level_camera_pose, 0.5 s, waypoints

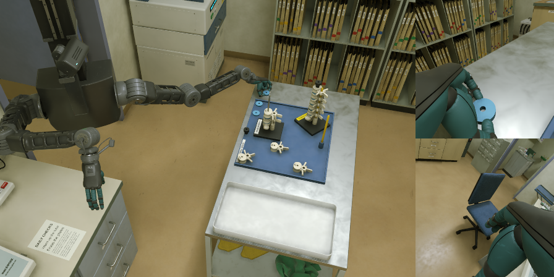R -423 1278 939, 3 100 -2, 9 -3 -100, 96, tips 15 -12 123, 21 106 124, 4 106 125, -13 107 122. L 309 1607 1875, 34 88 -32, -69 0 -73, 20, tips 17 -22 106, 17 -70 108, 6 -43 68, -10 -40 60. Base. Camera 1604, -1 72 69, 100 2 0
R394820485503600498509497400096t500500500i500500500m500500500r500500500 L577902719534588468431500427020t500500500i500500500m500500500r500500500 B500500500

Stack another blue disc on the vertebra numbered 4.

L577892716533588467428500430005t500497499i501504499m500499496r500499497
